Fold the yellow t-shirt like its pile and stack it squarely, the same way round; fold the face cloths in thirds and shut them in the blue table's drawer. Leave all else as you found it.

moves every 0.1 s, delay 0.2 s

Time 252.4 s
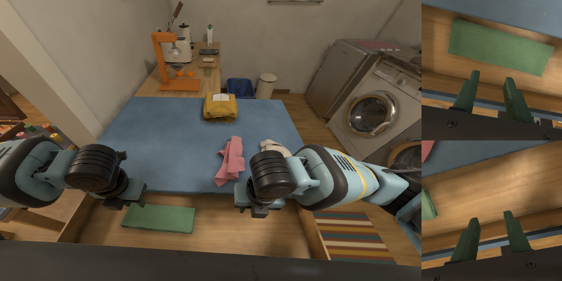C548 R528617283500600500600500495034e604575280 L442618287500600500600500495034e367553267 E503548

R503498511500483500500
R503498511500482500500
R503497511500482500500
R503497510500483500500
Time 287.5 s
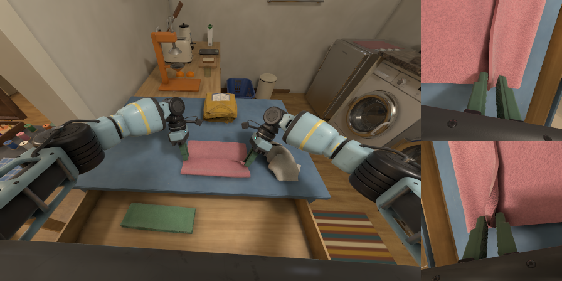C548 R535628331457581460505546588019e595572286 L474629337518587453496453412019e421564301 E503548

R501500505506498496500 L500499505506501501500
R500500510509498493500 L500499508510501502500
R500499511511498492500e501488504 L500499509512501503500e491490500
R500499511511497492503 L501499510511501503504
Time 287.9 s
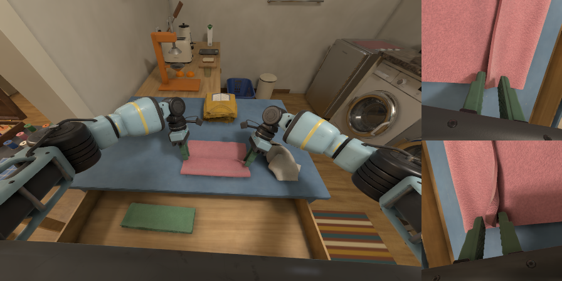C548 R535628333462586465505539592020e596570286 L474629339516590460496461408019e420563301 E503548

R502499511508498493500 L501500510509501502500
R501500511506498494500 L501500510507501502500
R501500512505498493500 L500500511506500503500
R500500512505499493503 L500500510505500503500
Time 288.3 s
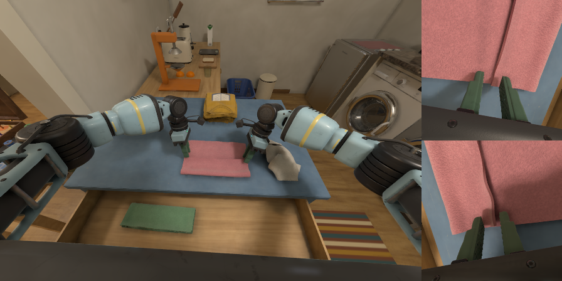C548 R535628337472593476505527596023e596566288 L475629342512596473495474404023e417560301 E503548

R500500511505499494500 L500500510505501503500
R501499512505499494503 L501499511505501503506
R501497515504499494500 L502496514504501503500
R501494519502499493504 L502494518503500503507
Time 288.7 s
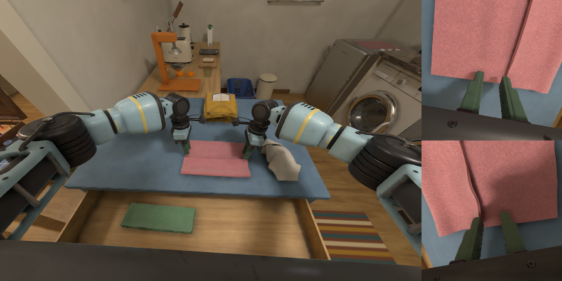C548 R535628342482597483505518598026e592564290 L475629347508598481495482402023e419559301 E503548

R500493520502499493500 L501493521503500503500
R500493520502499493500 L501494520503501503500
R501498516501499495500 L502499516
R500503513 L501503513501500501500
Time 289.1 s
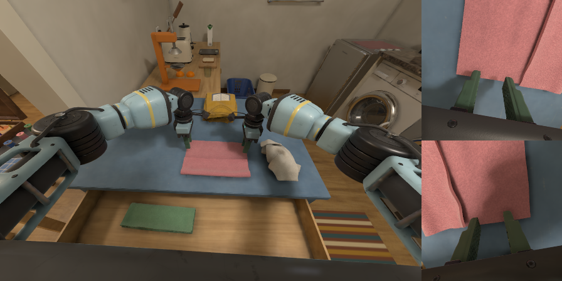C548 R536626350492599487505513599033e584561294 L475627354503599486495486401032e426557303 E503548

R501506511500500498500 L501506512
R500505511 L501506511500500501500
R500505511500500499500 L500506511
R501505509500500499500 L500505510501500501500
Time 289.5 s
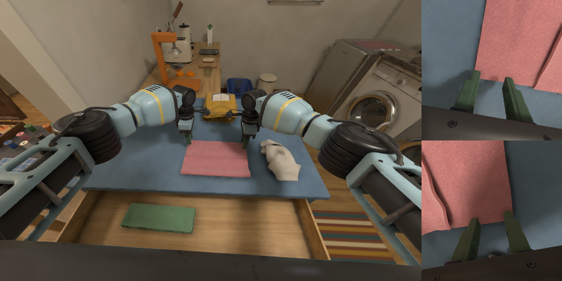C548 R536626357498599488505513599033e574560296 L476628361501599488495488401032e434558304 E503548

R500503505 L501504506
R500501502501500499500
L500500501
hold
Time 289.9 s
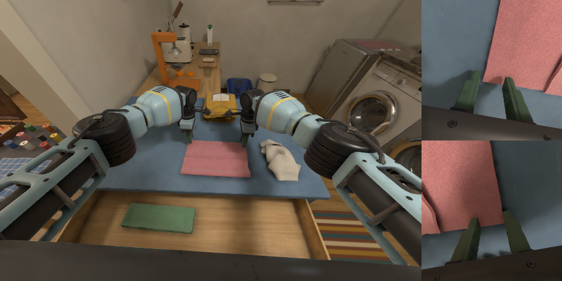C548 R536628360499599487506513599033e566561296 L476630364500599488495488401032e443559303 E503548

hold
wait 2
R500502500 L500502500
R500504500 L500504500
R500505500 L500505500
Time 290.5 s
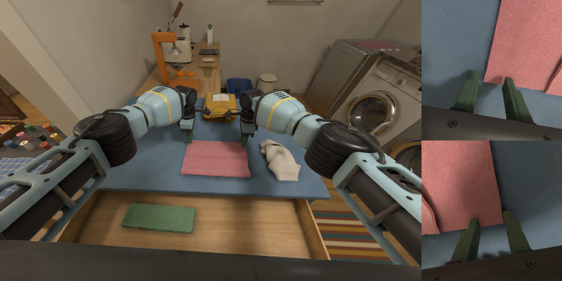C548 R536628360499599488506512599033e567561296 L476630365500599488495488401032e444559303 E503548

R500505500 L500505500
R500505500 L500505500
R500505500 L500505500
R500504500 L501504500
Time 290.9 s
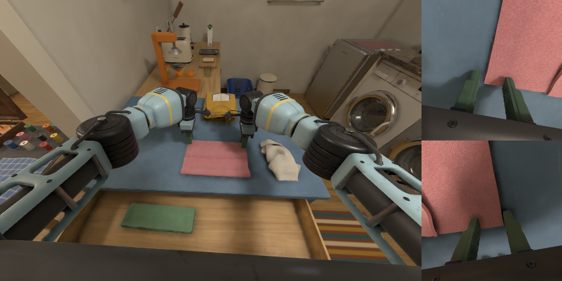C548 R536630360499599488506512599033e566562296 L476632365500599488495488401032e445560303 E503548

R500504499500500500495 L501504499500500500496
R500503499 L500503499
R500502498500500500492 L499501499500500500492
R500501498 L499500498
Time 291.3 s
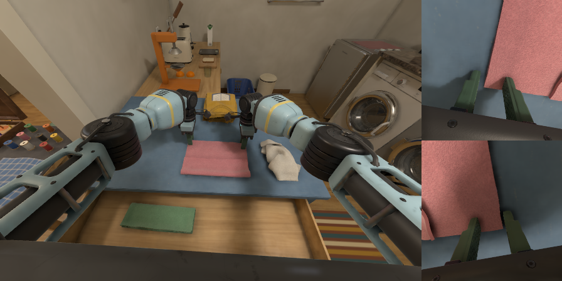C548 R536632360499599488505512599030e565562296 L476634365500599488495488401032e446561302 E503548

R500501498499500500496 L500500498500500500494
R500501497 L500500498
R500501497500500500495 L500500498500500500496
hold
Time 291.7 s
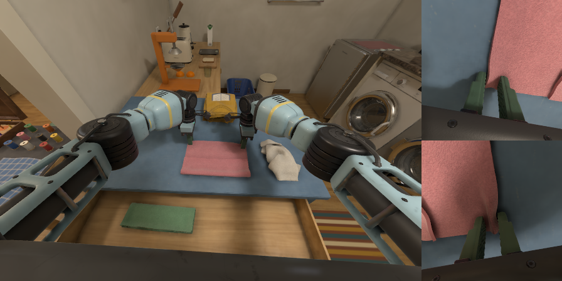C548 R536632360499599488505512599018e566563296 L476634364500599488495488401018e444561303 E503548

R500501498500500500496 L500500498500500500495
R500501498
R500501498500500500497 L499500498500500500497
R500501498
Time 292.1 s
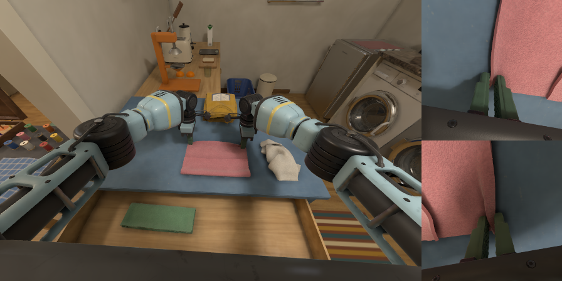C548 R536632359499599488505512599010e568563296 L476634363500599488495488401008e441561303 E503548

R500501498 L500501498
R500501497 L500501498
L500500498
hold
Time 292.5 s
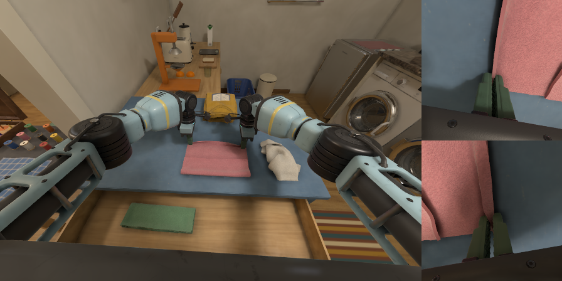C548 R536632358499599488505512599006e570563296 L476634362500599488495488401003e440561303 E503548

R500501499 L500500499
R500500499
L500499500
L500499500
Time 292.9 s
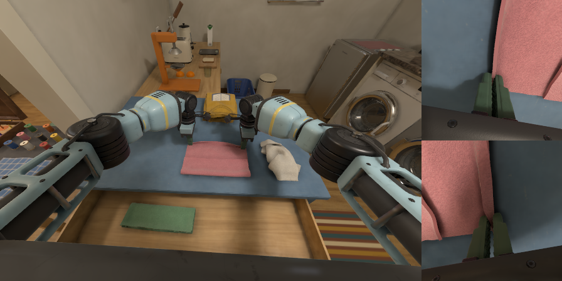C548 R536632357499599488505512599006e571563296 L476634362500599488495488401003e438561303 E503548

hold
hold
hold
R500491498502500500500e514492500 L500490498502500500500e486490502
R500483496505500500500 L500481495504500500500
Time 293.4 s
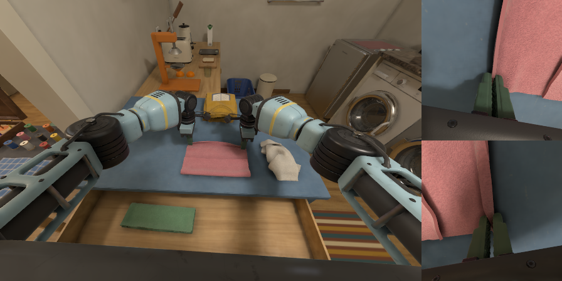C548 R536632357499599488505512599006e571563296 L476634361500599488495488401003e438561303 E503548

R500483495506500499500 L499482493505500500500
R499488494505500500500 L499488493505500500500
R500490494505500500500 L499490494505500500500
R500490494505500500500 L499491493505500500500
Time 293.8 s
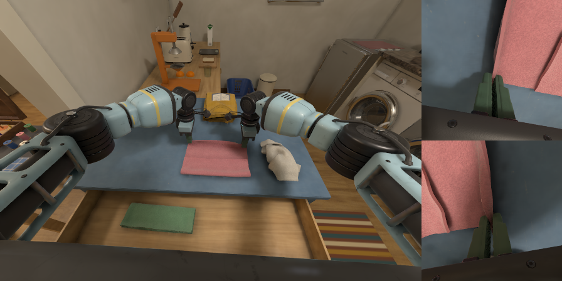C548 R536626355500600494506506600006e579559295 L476628360500600494495494400003e429556304 E503548

R500491492505500500500 L500492491505500499500
R499492491505500500500 L499492491505500499500
R499493491505500499500 L499492490504500500500
R499493490505500499500 L499493489504500500500
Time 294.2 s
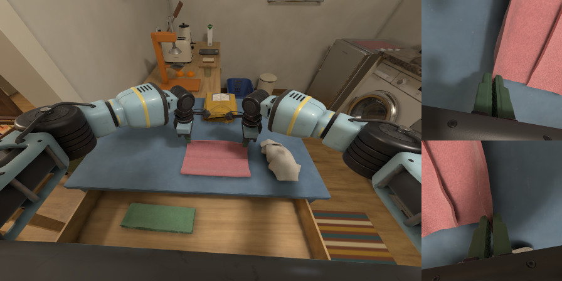C548 R536622352500600502505498600005e587557293 L475624357500600502495502400003e420553303 E503548

R500493490505500500500 L500494488505500500500
R500494489505500500500 L500495488505500500500
R499495488505500500500 L500495488505500499500e486493496
R499496488504500500500 L499496488505500499500
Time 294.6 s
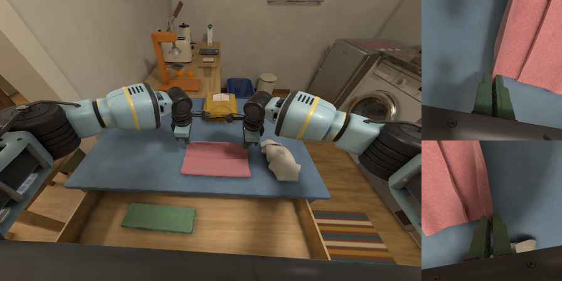C548 R536619348501600510506490599005e593556291 L475620352500600509495509401003e414551301 E503548

R499496488504500500500 L499497488505500500500
R499498488505499499500 L499499487505500500500
R500499488505500499500e509496496 L499498487505500500500
R499499487505500500500 L499499487504500500500
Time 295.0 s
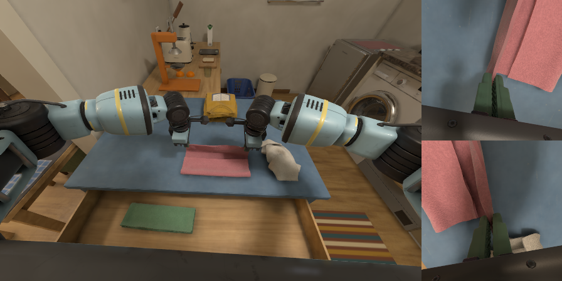C548 R535617343501599517506483598005e599555289 L475619347501598518495518402003e408549300 E503548

R499500488505500500500 L499500488504500500500
R499502488505500500500 L499502488505500500500
R500502488505500500500 L499503488505500500500
R500502488505500499500 L499503487506500500500
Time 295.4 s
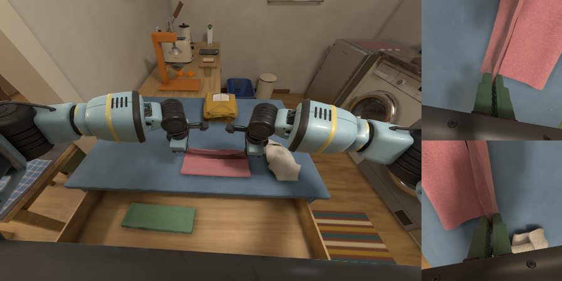C548 R535617337501597525505475597005e603554287 L474618341501597525495525403003e404549298 E503548

R499505485507500499500 L499505485508500500500
R499509483509500499500 L498509482509500500500
R499511484510500500500 L498512483510500500500
R499513487511500500500 L499514487510500499500
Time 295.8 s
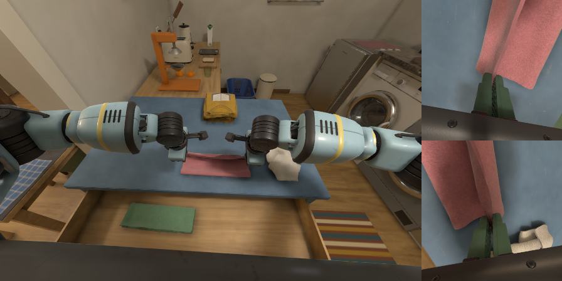C548 R535618331502594534505466594005e606556285 L474619335502594535495535406003e400550296 E503548

R500515491511500499500 L500515491510500499500e499510498
R500515494509500499500 L500515495509500500500
R500509497506500500500 L500509498506500500500
hold
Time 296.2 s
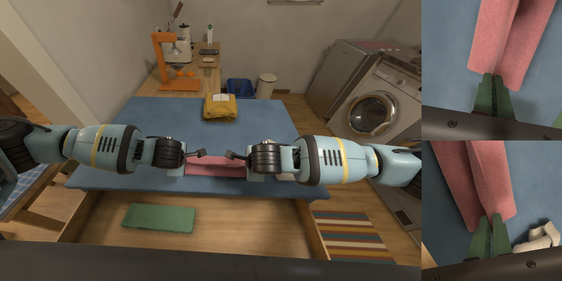C548 R534624326502587549505451587005e608561283 L474625329503587548496548413003e398555295 E503548

hold
hold
R500500500497500500503 L500500499497500500505
R499499500495500500508e498493503 L500499499495500500510
